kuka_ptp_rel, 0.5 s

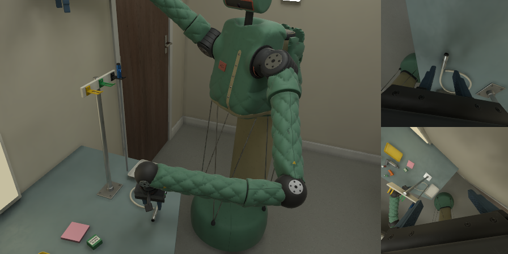R joints 137 29 -120 74 -52 98 -143, 841 -206 744, 0 0 -100, 0 -100 0, 110. L joints 40 45 -46 99 73 -99 -93, 732 283 77, -18 -19 -97, 73 -68 0, 42. Torso joints 688. Camera 1103 1030 920, -50 -70 -50, -83 56 4

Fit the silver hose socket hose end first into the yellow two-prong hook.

L: PTP_REL {A1 -0.82, A2 -0.21, A3 -0.42, A4 -0.38, A5 -0.76, A6 1.04, A7 -0.34}
